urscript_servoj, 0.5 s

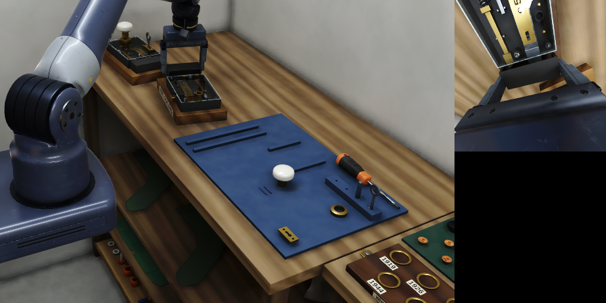R joints -38 60 49 2 68 139, 541 392 74, 1 6 -100, -98 19 0, 100. Torso joints 526. Base. Camera -147 -972 755, 45 72 -53, 87 -50 7
servoj([-0.6686, 1.0533, 0.8559, 0.0433, 1.1840, 2.4201])
rq_move(23)
set_torso([0.526])
set_base([0.000, 0.000, 0.0000])

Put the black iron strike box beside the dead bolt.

servoj([-0.6684, 1.0629, 0.8615, 0.0437, 1.1690, 2.4190])
rq_move(47)
set_base([0.000, 0.000, -0.0003])
